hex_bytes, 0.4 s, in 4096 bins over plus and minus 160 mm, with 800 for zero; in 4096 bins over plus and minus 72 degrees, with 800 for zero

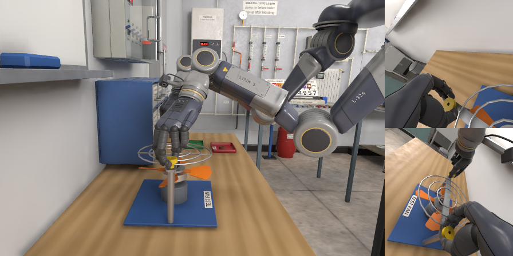R -39 193 807, 0 100 -1, -29 0 -96, 19, tips 14 30 124, 24 63 125, 6 65 125, -10 40 61, -21 40 56. L -45 193 573, 0 100 1, 54 -1 84, 19, tips 17 -31 123, 24 -63 125, 6 -66 125, -10 -40 62, -21 -39 56. Base. Camera 359, 0 21 98, 100 -2 0

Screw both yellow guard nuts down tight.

7F881B80E805805DACF327FA7DA81580080F80580680C81380280C7CE7F88107DF7EF8068017FB7FBDAAF607EB82A8138007F38088057F18038018017E98017F77E1800800800
